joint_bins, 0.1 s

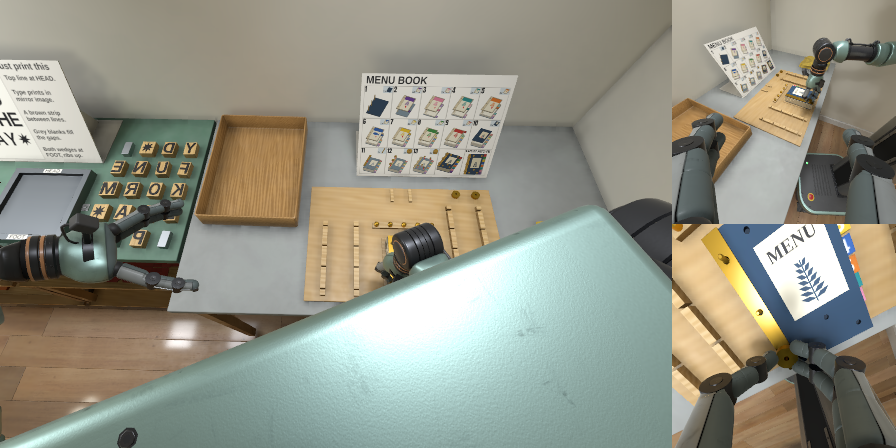R joints -31 -1 122 0 -91 141, 246 -235 75, 0 0 -100, -78 -62 0, 13, tips 0 -15 144, 12 14 146, -12 16 146. L joints -2 37 122 96 -85 30, 381 144 355, 0 -87 -50, -100 0 0, 126, tips 0 75 145, 12 -74 147, -12 -74 147. Torso joints 875. Base. Camera 109 -23 816, 41 -16 -90, -37 -93 0

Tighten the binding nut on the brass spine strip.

128 129 128 129 129 163 0 128 128 128 128 128 128 128 128 128 128 128 128 128 128 128 255 128 128 128 128 128 128 128 128 128 128 128 128 128
